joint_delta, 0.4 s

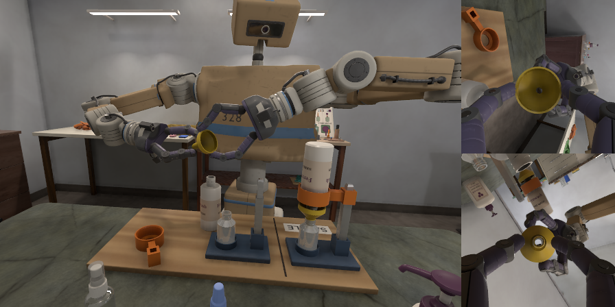R joints 58 60 -68 118 -16 27 7, 367 -83 224, 8 99 -8, -85 11 52, 29, tips 0 -23 146, 0 23 147. L joints 97 35 -90 121 -28 -6 -85, 381 -40 241, 19 -87 -46, 6 -46 89, 46, tips 0 32 146, 0 -31 146. Torso joints 401. Base. Camera 831 123 325, -94 -24 -23, -26 97 3

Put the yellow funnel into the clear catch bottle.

R492536508498504538500499t500500500i500501500 L500500500500500500500485t500490498i500515497
